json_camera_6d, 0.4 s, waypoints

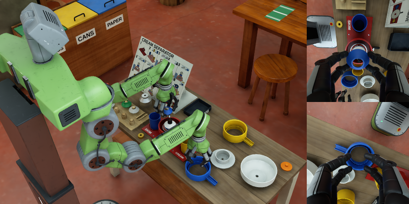R 202 261 1639, 7 73 68, -90 -24 36, 30, tips 19 -23 146, 18 23 147, -18 23 147, -18 -23 146. L 66 40 1776, 6 73 68, 74 -49 46, 45, tips 19 30 146, 18 -31 146, -18 -28 146, -18 28 146. Base. Camera 2174, -7 -73 -68
{"right": {"position": [0.202, 0.261, 1.639], "rotation": [-0.423, 0.637, -0.645, -0.903, -0.240, 0.355], "gripper": 0.030, "thumb": [0.019, -0.023, 0.146], "index": [0.018, 0.023, 0.147], "middle": [-0.018, 0.023, 0.147], "ring": [-0.018, -0.023, 0.146]}, "left": {"position": [0.066, 0.040, 1.776], "rotation": [-0.670, -0.471, 0.574, 0.740, -0.490, 0.462], "gripper": 0.045, "thumb": [0.019, 0.030, 0.146], "index": [0.018, -0.031, 0.146], "middle": [-0.018, -0.028, 0.146], "ring": [-0.018, 0.028, 0.146]}, "base": [0.000, 0.000, 0.000]}

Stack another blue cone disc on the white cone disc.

{"right": {"position": [0.201, 0.261, 1.639], "rotation": [-0.418, 0.634, -0.651, -0.906, -0.238, 0.350], "gripper": 0.030, "thumb": [0.019, -0.023, 0.147], "index": [0.018, 0.023, 0.147], "middle": [-0.018, 0.022, 0.146], "ring": [-0.018, -0.023, 0.146]}, "left": {"position": [0.078, 0.050, 1.774], "rotation": [-0.672, -0.467, 0.575, 0.737, -0.492, 0.463], "gripper": 0.030, "thumb": [0.019, 0.018, 0.144], "index": [0.018, -0.014, 0.142], "middle": [-0.018, -0.014, 0.143], "ring": [-0.018, 0.013, 0.142]}, "base": [0.000, 0.000, 0.000]}
